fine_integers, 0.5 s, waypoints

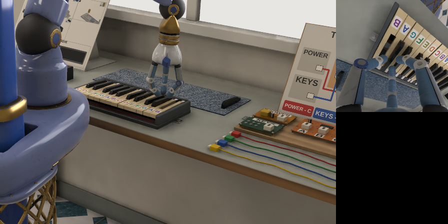R 359 -236 75, -3 4 -100, 22 98 3, 21, tips 0 -20 146, 15 10 146, -15 9 145. Base. Camera -1140 -750 611, 89 29 -35, 33 -94 5
35891,-23598,7465,-3380,-30845,-549,2128,0,-2041,14616,1490,1010,14588,-1495,912,14527,0,0,0

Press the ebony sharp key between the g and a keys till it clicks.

36235,-24693,6736,-3858,-30484,-12,2434,0,-2015,14613,1730,1017,14641,-1687,982,14645,3,0,-2
